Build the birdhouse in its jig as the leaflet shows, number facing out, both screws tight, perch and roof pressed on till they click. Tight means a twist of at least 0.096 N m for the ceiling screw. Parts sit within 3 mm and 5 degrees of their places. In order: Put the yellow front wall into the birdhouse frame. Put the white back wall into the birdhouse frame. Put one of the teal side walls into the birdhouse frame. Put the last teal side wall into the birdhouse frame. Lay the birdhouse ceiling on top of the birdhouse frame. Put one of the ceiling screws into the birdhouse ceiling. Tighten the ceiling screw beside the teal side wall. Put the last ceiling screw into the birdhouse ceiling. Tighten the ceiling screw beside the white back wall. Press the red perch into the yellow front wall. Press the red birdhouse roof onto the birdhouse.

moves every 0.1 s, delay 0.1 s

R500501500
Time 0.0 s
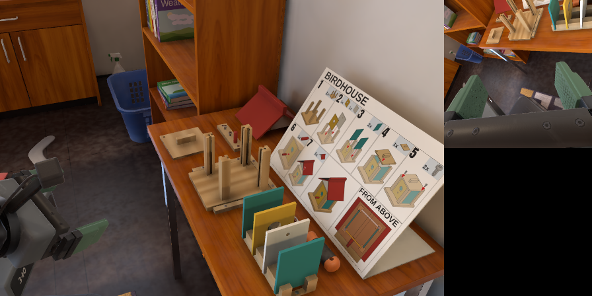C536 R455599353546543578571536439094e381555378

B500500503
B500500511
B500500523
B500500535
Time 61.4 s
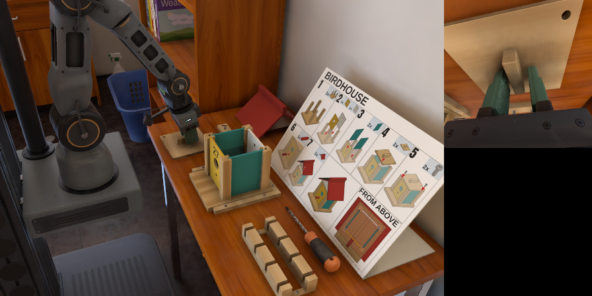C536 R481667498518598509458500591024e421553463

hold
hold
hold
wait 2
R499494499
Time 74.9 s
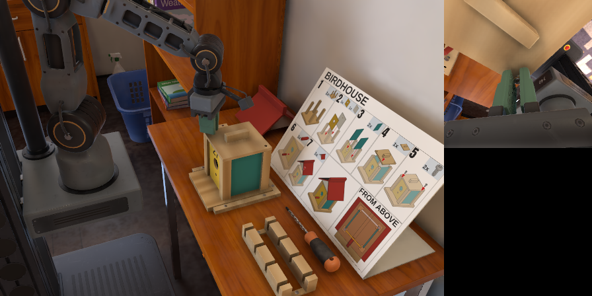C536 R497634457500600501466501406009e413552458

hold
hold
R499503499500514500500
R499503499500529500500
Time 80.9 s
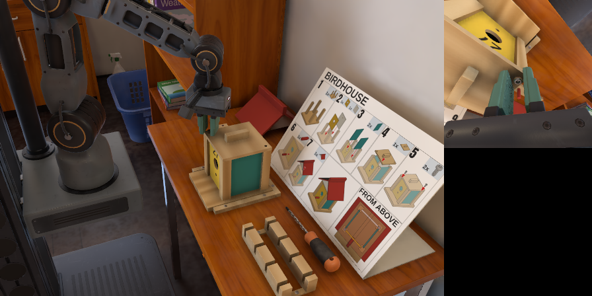C536 R497635457499600500402499519017e413552458

R499501498500447499500
R499501498500448500500
R499500499500447500500
R498500499500449499500
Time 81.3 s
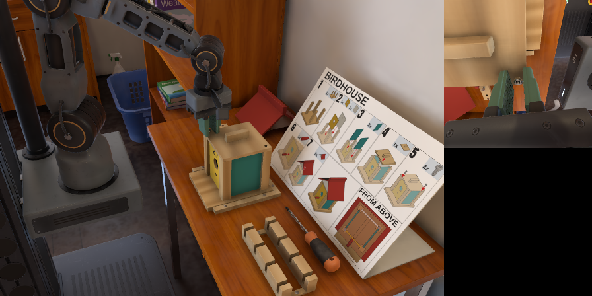C536 R497635457499600501425500434017e413552458

R498500499500456499500
R498500499500466500500
R499500499500481500500
R499501499500494500500
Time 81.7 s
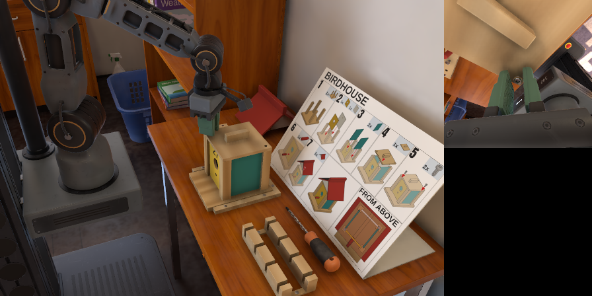C536 R497635457500600501466500406017e413552458

hold
hold
R498500499
R498499499500500500483
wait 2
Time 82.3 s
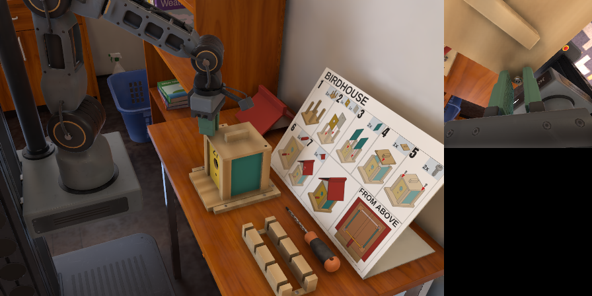C536 R497635457499600500467500406017e413552458

hold
hold
hold
R499501498500502500500
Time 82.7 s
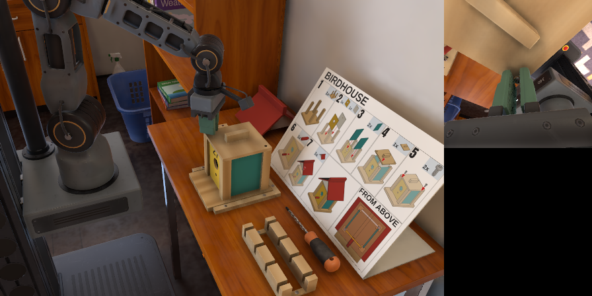C536 R497634457499600500467500406010e413552458

R499501498500514500500
R499501498500527500500
R499501498500539500500
R498501498500549500500
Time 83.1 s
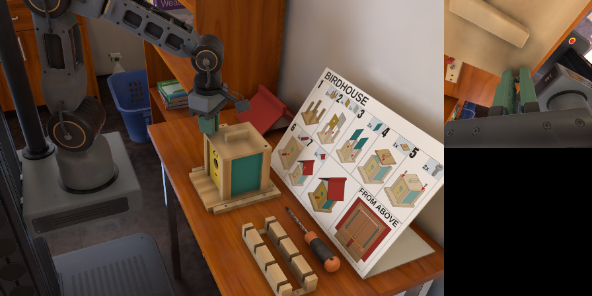C536 R497634457499600500442500418010e413552458

R498501498500553500500
R499501498500552501500
R499501499500552501500
R499501499500553500500
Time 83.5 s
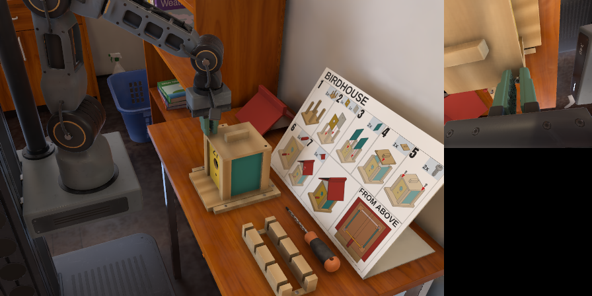C536 R497634457499600500403500474010e413552458

R498501498500553500500
R498501498500553500500
R498501498500552500500
R498501498500552501500
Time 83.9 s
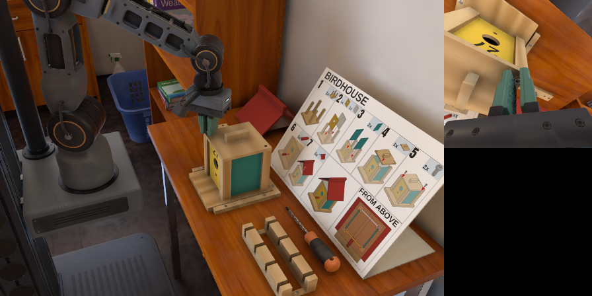C536 R497634457500600500415500552010e413552458

R498501499500552501500
R498501499499553501500
R498501499500553500500
R498501499500553500500
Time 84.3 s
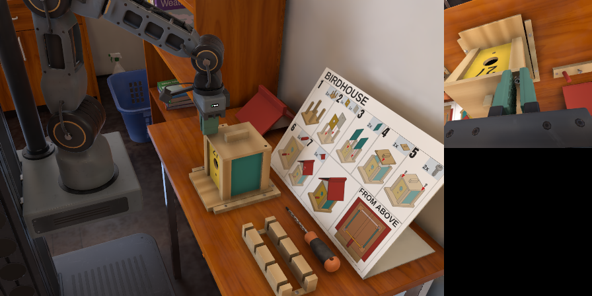C536 R497634457499600500478500598010e413552458

R498501499500552500500
R498501499500552500500
R498501499500552500500
R498501499500553501500
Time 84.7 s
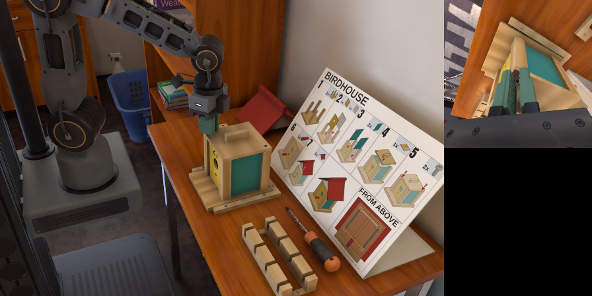C536 R497635457499600500555500584010e413552458

R498501499500553501500
R498501499500553500500
R498501499500552500500
R499501499500553500500
